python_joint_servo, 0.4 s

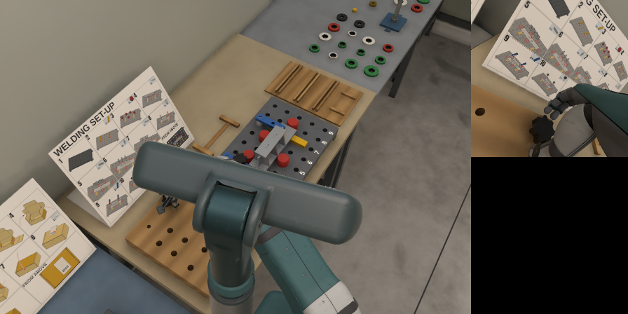R joints -70 56 86 1 0, 268 627 892, 0 -1 -100, 34 94 -1, 55, tips 15 12 125, 24 82 126, 7 82 125. Torso joints 719. Base. Camera -213 67 2050, 50 33 -80, 55 -83 0
arm.servo_j([-1.227, 0.983, 1.508, 0.011, 0.003])
arm.gripper.move(0.055)
arm.move_thumb(0.015, 0.012, 0.125)
arm.move_index(0.024, 0.082, 0.126)
arm.move_middle(0.007, 0.082, 0.125)
torso.move(0.719)
base.move(0.000, 0.000, 0.000)

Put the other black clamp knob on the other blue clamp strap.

arm.servo_j([-1.227, 0.989, 1.508, 0.003, 0.003])
arm.gripper.move(0.046)
arm.move_thumb(0.015, 0.017, 0.125)
arm.move_index(0.024, 0.077, 0.126)
arm.move_middle(0.007, 0.077, 0.125)
